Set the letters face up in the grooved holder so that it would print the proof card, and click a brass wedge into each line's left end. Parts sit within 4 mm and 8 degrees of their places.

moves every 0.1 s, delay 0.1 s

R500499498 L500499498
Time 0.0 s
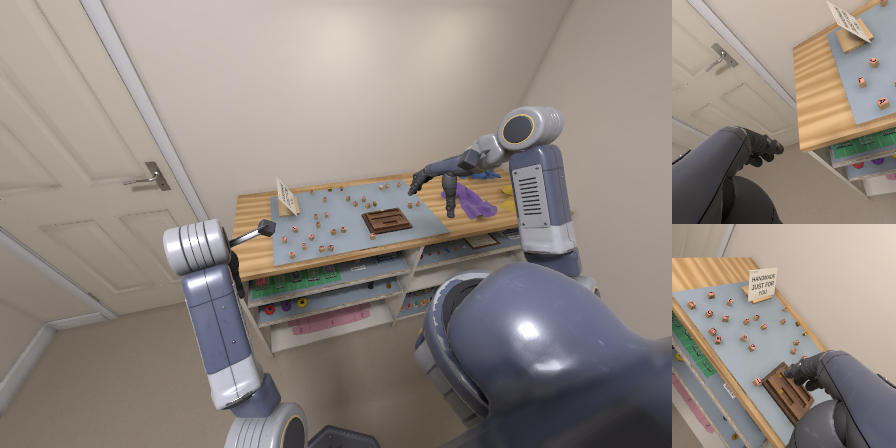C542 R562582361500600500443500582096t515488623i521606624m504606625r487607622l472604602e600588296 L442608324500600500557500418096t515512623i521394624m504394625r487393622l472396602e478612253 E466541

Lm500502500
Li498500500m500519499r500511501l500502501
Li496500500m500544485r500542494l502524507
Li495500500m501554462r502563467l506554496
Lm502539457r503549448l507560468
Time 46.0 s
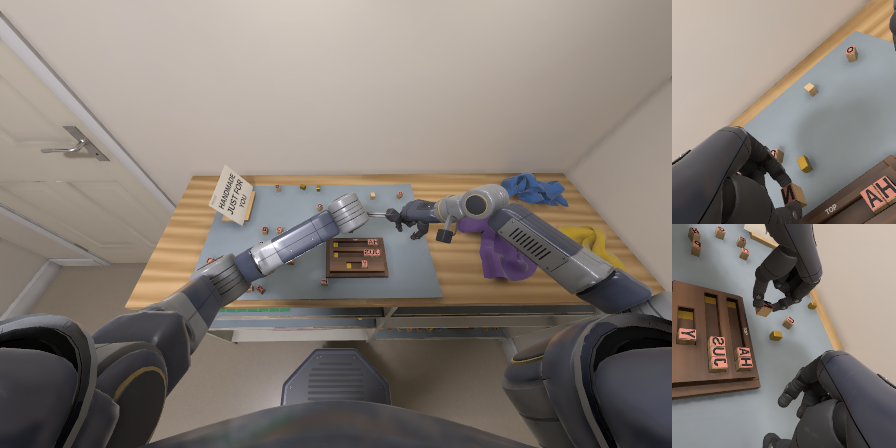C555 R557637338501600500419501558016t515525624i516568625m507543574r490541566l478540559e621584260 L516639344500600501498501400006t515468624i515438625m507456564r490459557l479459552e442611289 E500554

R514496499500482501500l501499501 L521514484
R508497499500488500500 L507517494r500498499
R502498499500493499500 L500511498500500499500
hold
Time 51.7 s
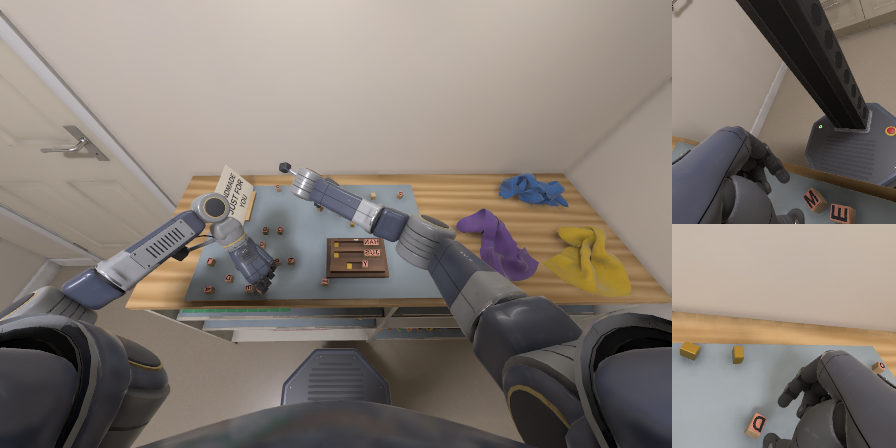C555 R490647377486598510559500581016t515525624i516568625m507543574r490540566l479539560e546594304 L450646302500600500429500570016t515475624i515431625m507457574r490460566l479461559e389591263 E500554

R498512501500500500500t500503500i500497500
R501507499t500504500i500496500
R502503498i500496500
Rt500503500i500496500
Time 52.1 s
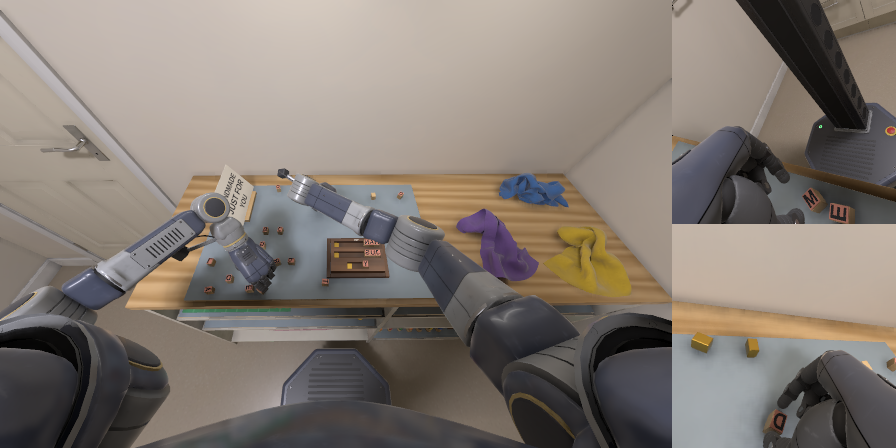C555 R488654378486599510559500581013t515527624i516566625m507543574r490540566l479539560e541594302 L450646302500600500429500570016t515475624i515431625m507457574r490460566l479461559e389591263 E500554

Rt500503500i500496500
Rt500503500i500495500
R501498499t500499500i500499500
R501490499t500503499i500496498l500500499
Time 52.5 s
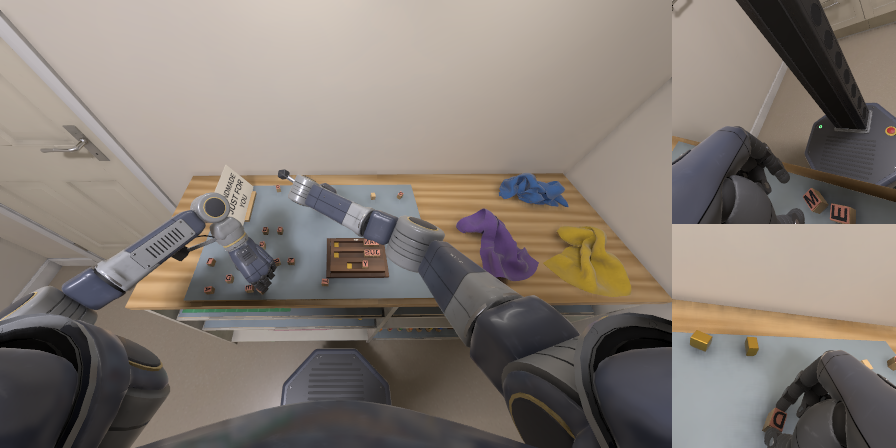C555 R488654378486598510559500581008t515530624i516563626m507543574r490540566l479539560e541594302 L450646302500600500429500570016t515475624i515431625m507457574r490460566l479461559e389591263 E500554

R502481498500499500500t500508498i501492497m500500497r500500497l500500498
R505471493499494499500t501511497i502490497l501500497
R511466486498490497500t501511497m500500497r500500497e527497506
R523474474497486495500m500500497r500500497l501501497e540504501
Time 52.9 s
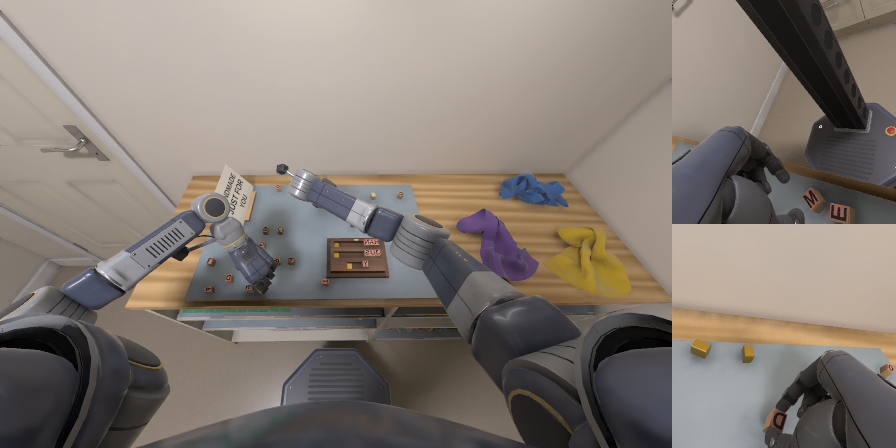C555 R489646377486599509556500583007t515530624i516561625m507544572r490540564l479539558e546593303 L450646302500600500429500570016t515475624i515431625m507457574r490460566l479461559e389591263 E500554

R532487462497483495500i501490497m500500497r500500497e551515491
R537495455498482497500m500500497r500500497l500500498e557521480
R540499453499481498500m500500497r500500497l500500498e558523471
R540501452500480501500e559524460
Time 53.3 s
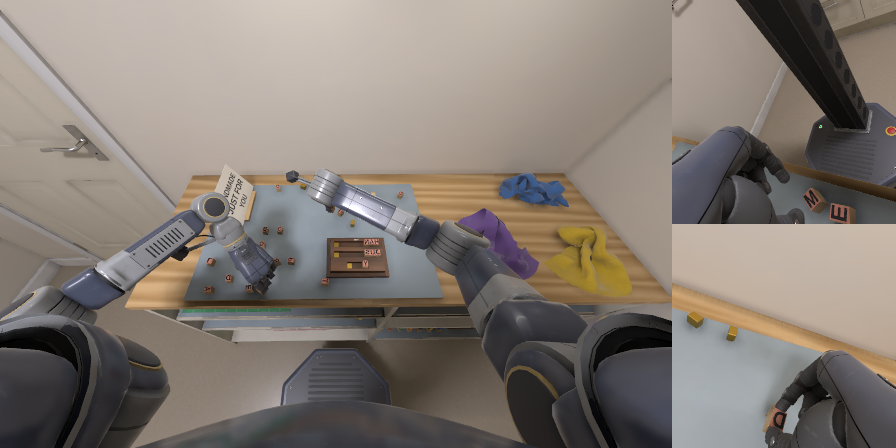C555 R501638362491600504534500594007t515531624i516561625m507544568r490540560l479540555e567598300 L450645302500600500429500570016t515475624i515431625m507457574r490460566l479461559e389591263 E500554

R539503452500481505500m500500497r500501498l500501498e557523449
R534506459500483506500e548518445
R527511467500486505500e535513449
R515515480500491503500m500501498r499501499l500501499
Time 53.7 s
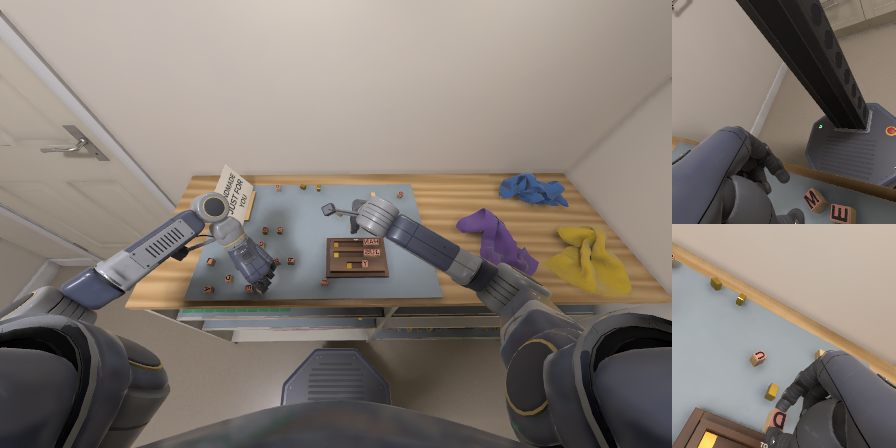C555 R517640343485599502507499600007t515531624i516561625m507544565r491541558l479540552e591608279 L450645302500600500429500570016t515475624i515431625m507457574r490460566l479461559e388591263 E500554

R505516493
R500511499
Rr500501499l500501499
hold
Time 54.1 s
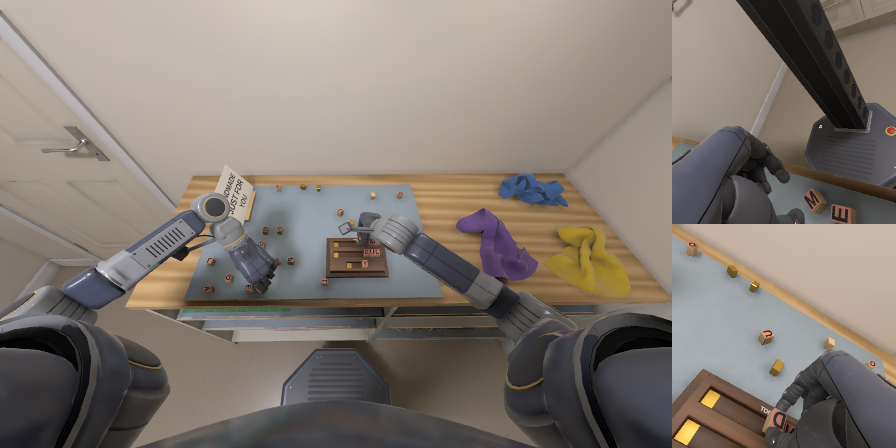C555 R521646338483598500499499600007t515531624i516561625m507545563r490542557l478541551e596611269 L450645302500600500429500570016t515475624i515431625m507457574r490460566l479461559e389591263 E500554

hold
hold
hold
hold
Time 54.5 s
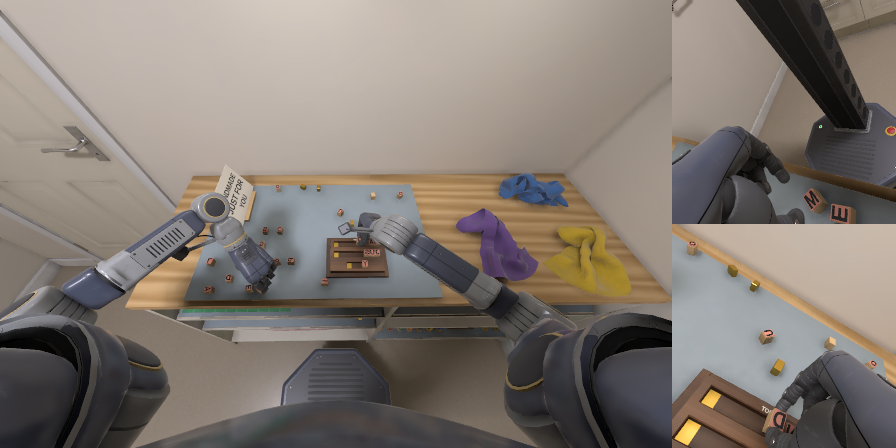C555 R521646338483598500499500600007t515531624i516561625m507545563r490542556l478542551e596611269 L450645302500600500429500570016t515475624i515431625m507457574r490460566l479461559e389591263 E500554

R500500499
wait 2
R501501499499501500500 L497510496
R503504499498502499500 L495519494500499501500
R502505499499502499500 L496518495
R501505499 L499513498t501498500i500503500
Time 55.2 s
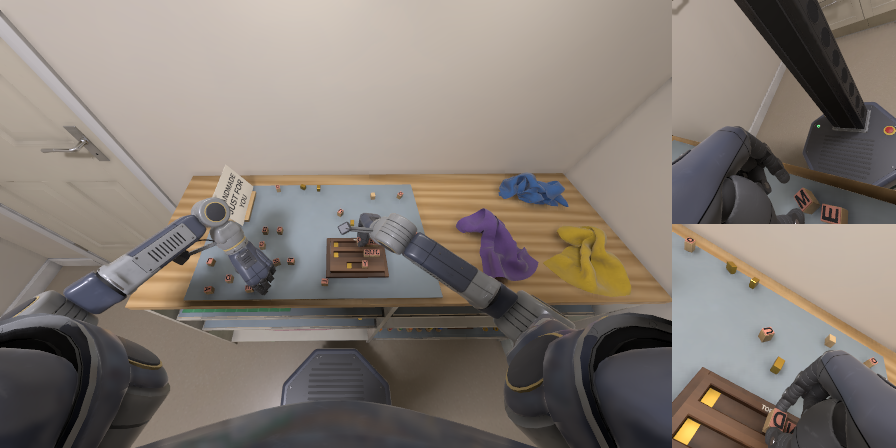C555 R521647338483599499500501600007t515531624i516561625m507545563r490542556l478542551e595612269 L449650301500600500428500570016t515475624i515431625m507457574r490460566l479461559e389593261 E500554

R502505499 L500507499t501497501
R503505499 L500503499i500504500
R503504499 Lt500497500i500504500
R502502499t501508498i501493498 L501500499t500495500i500504500
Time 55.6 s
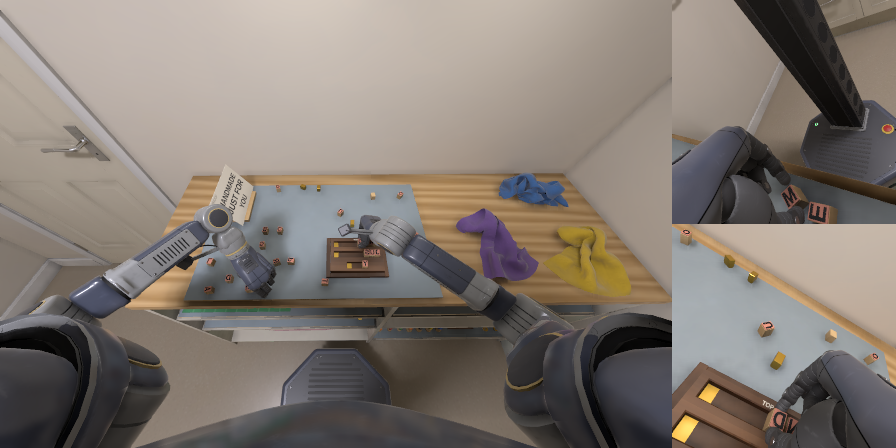C555 R522649338484599499501501600007t515531624i516561625m507545563r490542556l478542551e595612268 L448654301499600500428500569012t515472625i515434625m507457574r490460566l479461559e390594260 E500554

R501501499t500503499i500498499 Li500504500
Rt500499500i500501500 L500498499t500501500i500502500
Rt500498500i500502500 L500490499t500497499i500503499
R501499499t500498500i500502500 L501481500501499499500t500492497i501507497m500500497r500499498l500500498e495492500
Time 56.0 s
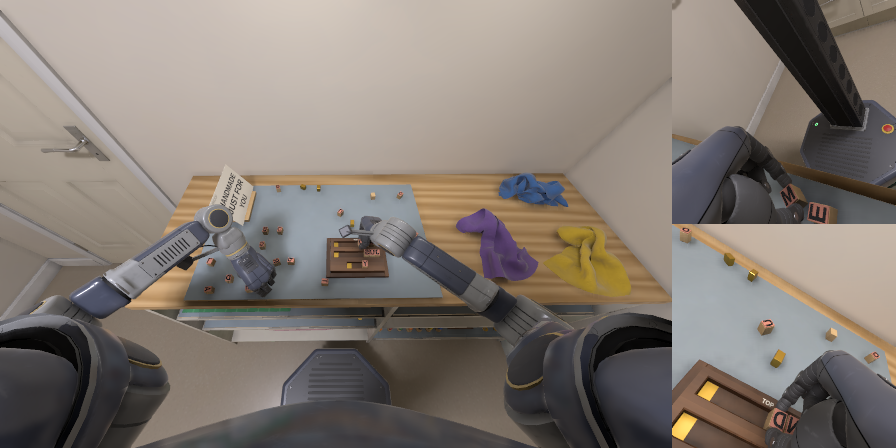C555 R522650338484599499501501600009t515530624i516562625m507545563r490542556l478542551e595613268 L448654301499600500428500569009t515470625i515437626m507456574r490460566l479461559e390594260 E500554

R501494499 L502475500506492495500t501488497i502510497r500500497e492495484
R500488499t500497500i500504500m500500501 L505473500510484492500t501489497m500500497r500500497l501500497e492503466
R501483499i500504500m500499505r500498503l500499501 L517477505512475492500m500500497r500500497e499512464
R505480501i499504500m500500506r500498506l501498505 L530483512510469494500m500500497r500500497l501499498e507517474
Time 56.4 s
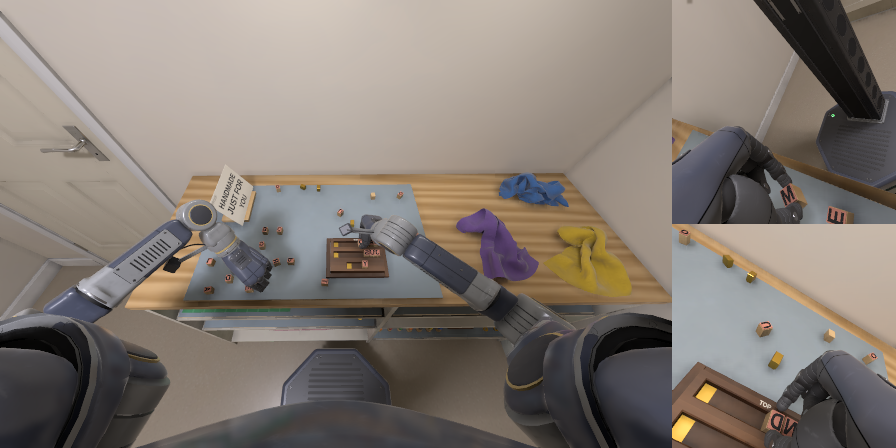C555 R522649338484599499502502600011t515528624i516564625m507545563r490542556l478542551e595612268 L449645301504600506422499563006t515469624i516438625m507456571r490460564l479461557e386593252 E500554

R518482510500500498500m499500506l500498504 L537490518501466499500m500500497r500500497l500500498e510515500
R532486520500500496500m499500503l501498506 L540496521491466502500e511510524
R544489527500500494500m500500502r500500502 L540499523487467501500m500500497r500500497l500500498e514508534
R549491530500500492500m500500502r500500502l501500504 L539500522487467500500
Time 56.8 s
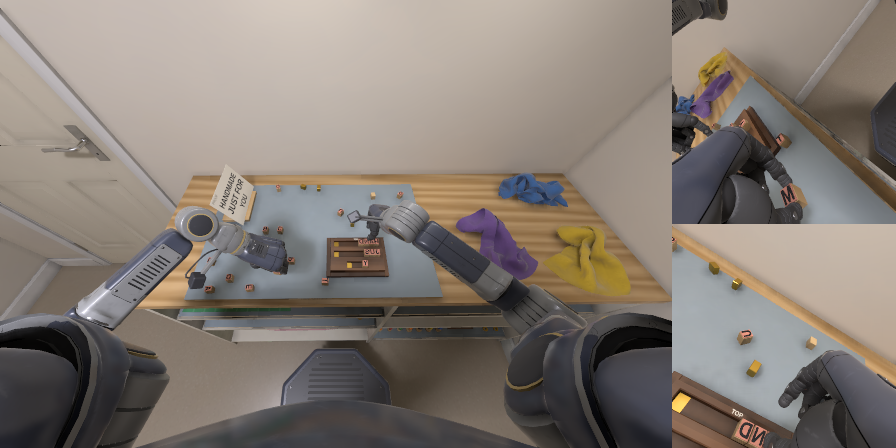C555 R530640343487599499502501600016t515526624i515569625m506544570r490540562l478539556e599607272 L464639310502599513401500514006t515469624i516438625m507456568r490460560l479461554e390599252 E500554

R545491526501500493500m500500502r500500502l500500502e516481505 L539500520492465499500t502490497m500500497r500499498l500499498
R537492521501500494500m500500502r500500502e513483504 L541500520497463499500
R528494515501500496500m500500502r500500502e508488503 L542499520500463500500
R518496510501500497500m500500502 L542499521501463500500m500499498r499499499l500499499
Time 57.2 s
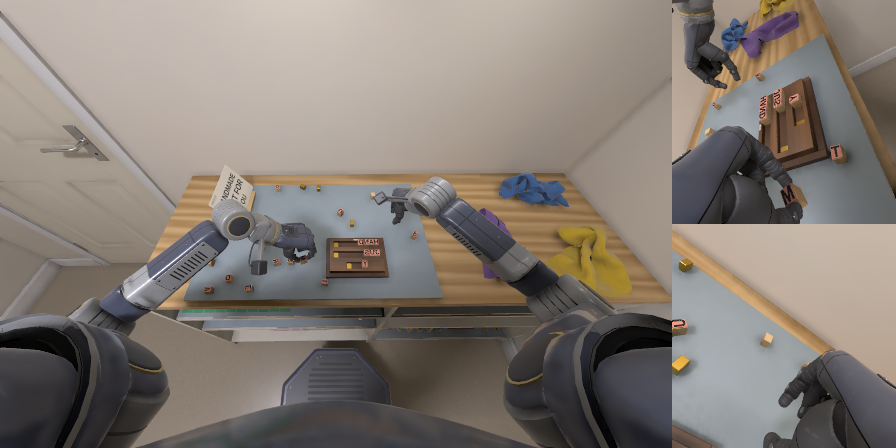C555 R550637355497600500502501600016t515525624i515569625m506544572r490540564l479539559e606599273 L481639319500600499408500461006t515468624i516438625m507456564r491460557l479460552e398604263 E500554

R509498505 L542500522501462500500
L542501522501462501500
R500500499500500500500 L542502521501462501500r500498499l500499499
L541503520501463501500
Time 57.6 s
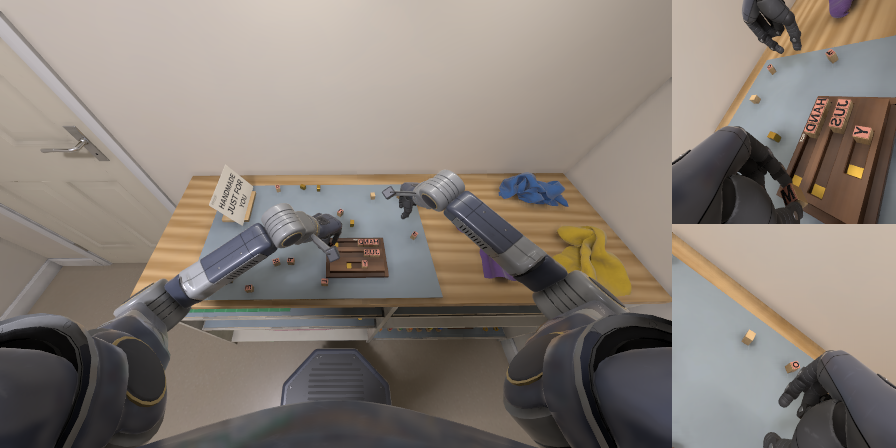C555 R555636358500600500502500600016t515525624i515569625m506544574r490540566l478539560e607597274 L500639329500600499443499418007t516468624i516438625m507455562r490459557l478459551e417612276 E500554

L535507517501467500500e552495529
L527510514501473500500
L514514507501484501500
L504516501501494500500
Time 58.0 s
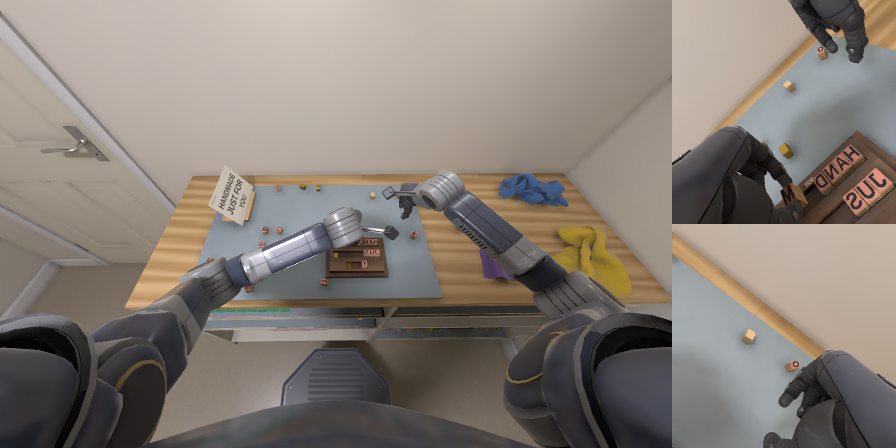C555 R554636358500600500501500600016t515525624i515569625m506544574r490540566l478539560e607597273 L515642337500600500489500401007t516468624i516438625m507455562r490457556l478458551e439611288 E500554

L499511499
L499503499500500500500
hold
hold
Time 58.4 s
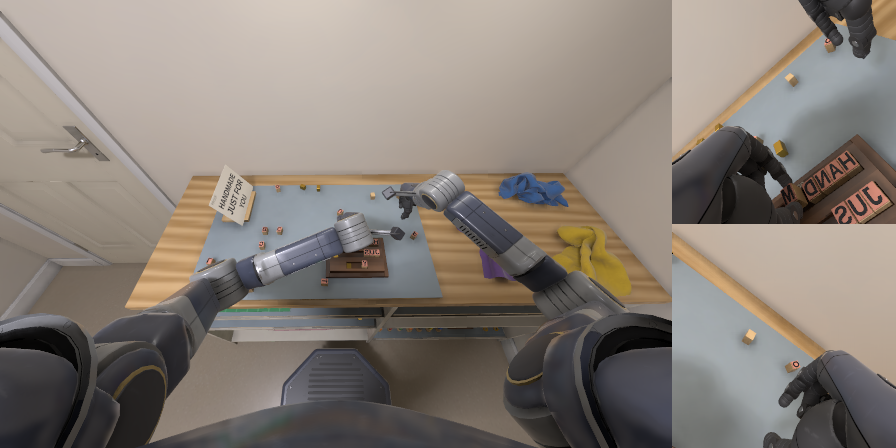C555 R555636358500600500501500600016t515525624i515569625m506544574r490540566l478539560e607597274 L517646338500600500495500400007t516468624i516438625m507455562r490457556l478458551e441612288 E500554

L499499499
R499499499
R498498499
R497498499
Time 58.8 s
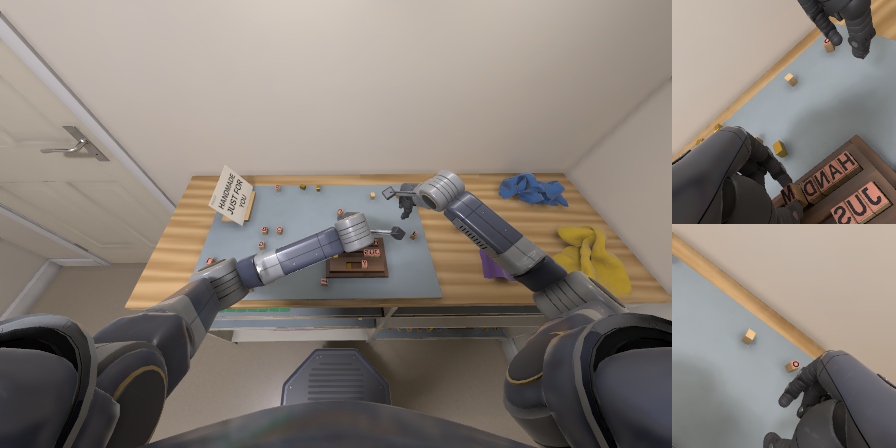C555 R554636358500600500501500600016t515525624i515569625m506544574r490540566l478539560e607597273 L517646338500600500495500400007t516468624i516438625m507455562r490457556l478458551e441612288 E500554

hold
hold
hold
L498500497504502501500
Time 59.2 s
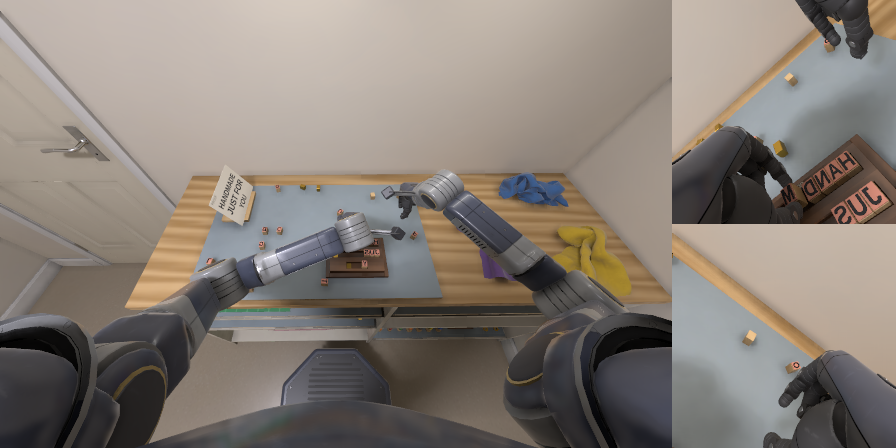C555 R554636358500600500501500600016t515525624i515569625m506544574r490540566l478539560e607597274 L517646338500600500495500400007t516468624i516438625m507455562r490457556l478458551e441612288 E500554

L498500496506504501500
L500501497504503500500
L500503499
L500505499
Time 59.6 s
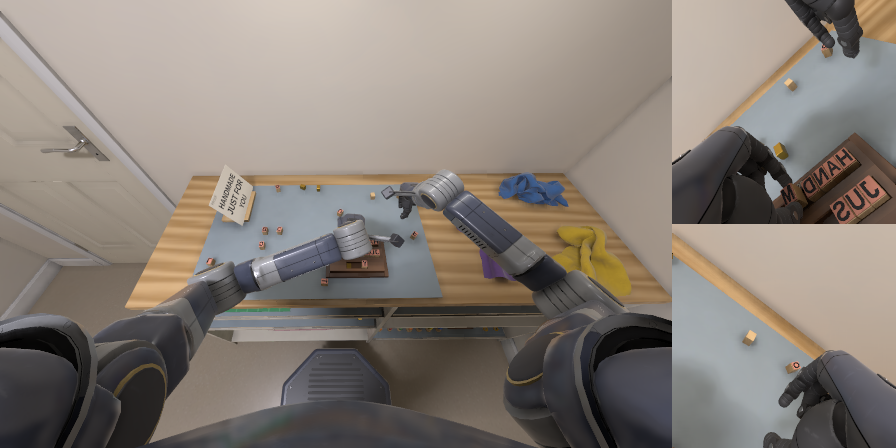C555 R554636358500600500501500600016t515525624i515569625m506544574r490540566l478539560e607597274 L517646337499600506491505401007t516468624i516438625m507455562r490457556l478458551e440613286 E500554

L500505499
L501505499
L502505499
L501503499
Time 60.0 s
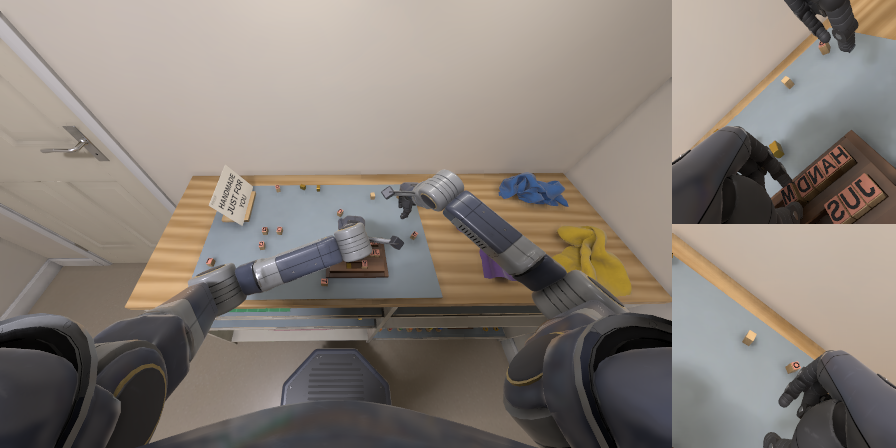C555 R554636358500600500501500600016t515525624i515569625m506544574r490540566l478539560e607597274 L517649337499600506491506401007t516468624i516438625m507455562r490457556l478458551e440614285 E500554

L500502499t502493498i500507498
Lt501498499i500502499
L500501499t500501500i500499500
Lt500502500i501498500
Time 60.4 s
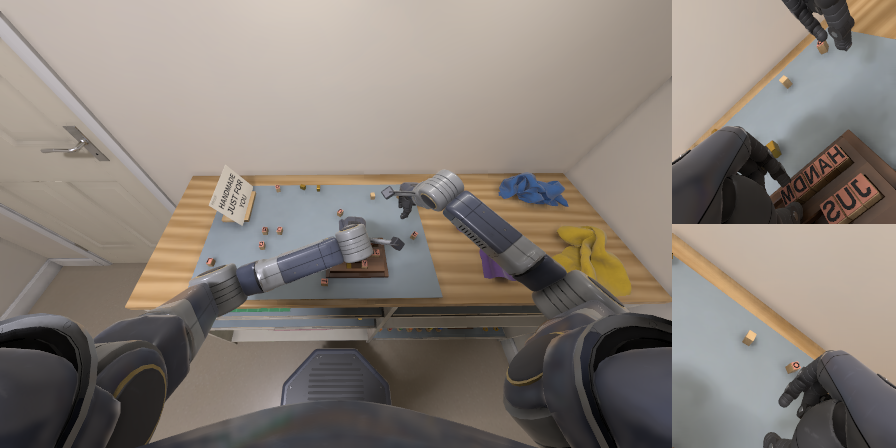C555 R554636358500600500501500600016t515525624i515569625m506544574r490540566l478539560e607597274 L518650337499600506491506401008t516469624i516437625m507455562r490457556l478458551e441614285 E500554

L499500499t500503500
L499495498
L499489498t500505501i500498500
L497483498i499497500m500501504r500501502l500501501e498494507
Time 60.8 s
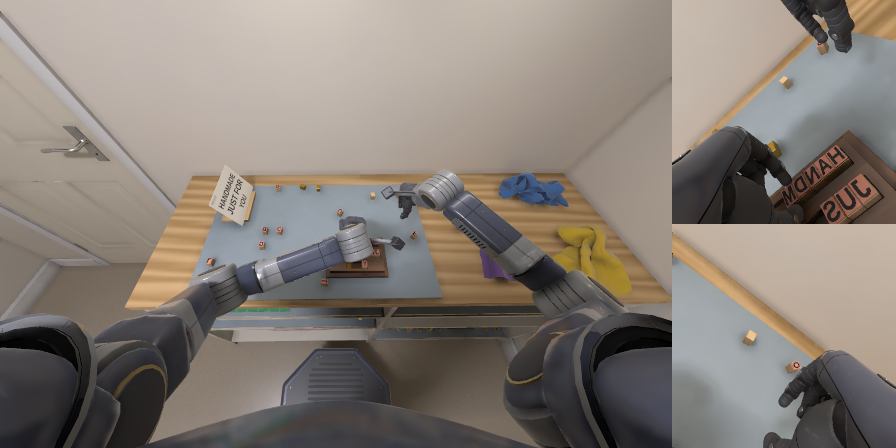C555 R554636358500600500501500600016t515525624i515569625m506544574r490540566l478539560e607597274 L518649337499600506491505401011t515471624i516435625m507455562r490457556l478458551e441614285 E500554

R498499497 L492481497501501500500i499497500m500502507r500502506l501502505
R492500492 L475485493500506501500i499498500m500501509r500501505l500502504
R484501486500501500500 L460491487499512501500t500501500r500501503l501502505
R476501481500508498500 L452496484499515500500m500500502r500500502l501501504
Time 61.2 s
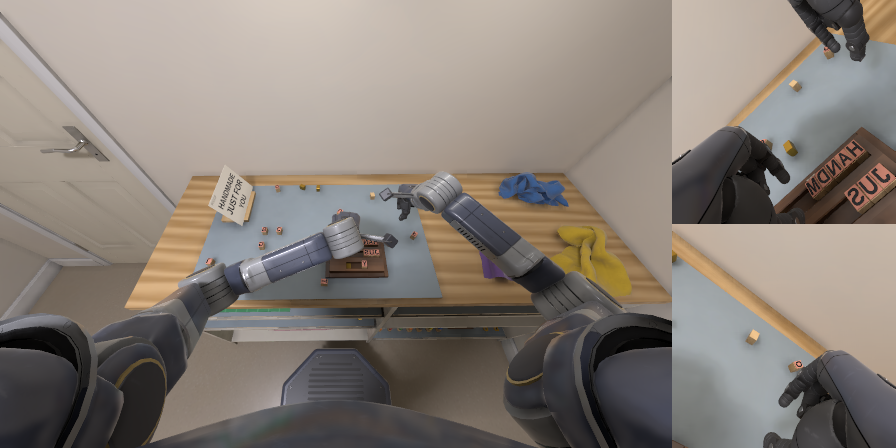C555 R552636356500600500502500600016t515525624i515569625m506544574r490540566l478539560e606598273 L510642335499600506484505401015t515474624i515432625m507457570r490459561l478460555e435613285 E500554

R472502478499515496500 L451498483499517501500m499500502r500500502l501500504
R470502476499520495500 L451499484499517501500m499500502r500500502l500500502
R468502474498525494500e463507531 L452499486500517501500r500500502l500500501e448485468
R466503472498527493500e454505534 L452500485499517501500m500499502r500500502l500500501e442472474
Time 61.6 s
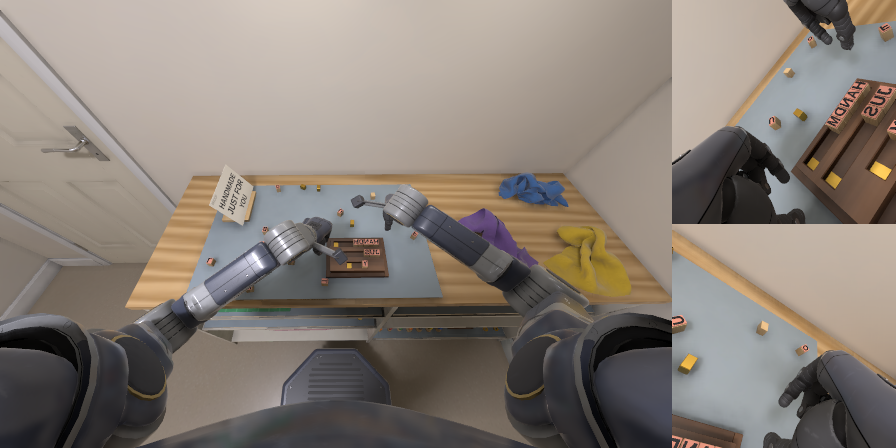C555 R542637348504600499522500598016t515525624i515569625m506544574r490540566l478539560e599602279 L492641329499600505463505407015t515475624i515431625m506457573r490459563l479461559e417617266 E500554

R469503475497524494500e454505528 L456501486498514501500e453472474
R474502479497520496500e462499524 L465500489499511500500r500501501
R477502482497517497500e476471537 L470499490499510501500r500501501
R480502483497516497500e482443549 L472499490499510501500
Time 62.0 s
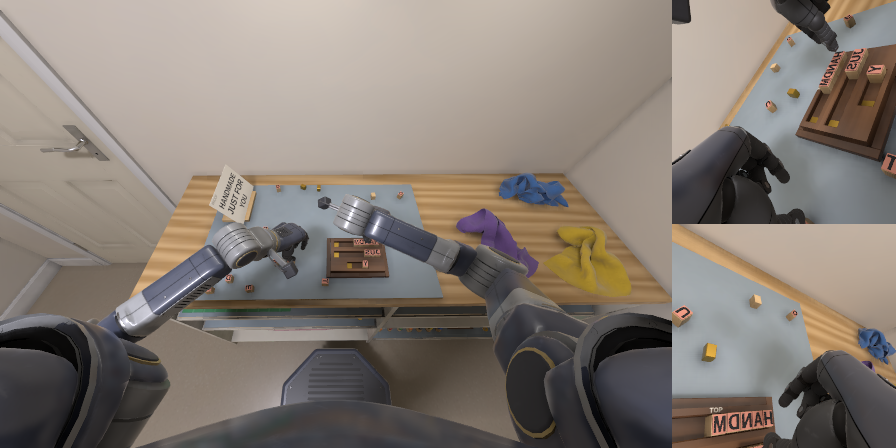C555 R528638335511599492558501582016t515525624i515569625m506544574r490540566l478539560e581604291 L473641322500600504441504419016t515475624i515431625m506456574r490460565l479461560e397606254 E500554

R480502481496519496500e471436546 L468500490499511501500
R473502475495525496500e453444536 L459500487499514501500
R466502471494529496500e443457524 L451500484499517500500
R460503467493533496500e440470512 L445500481498519500500e482464468
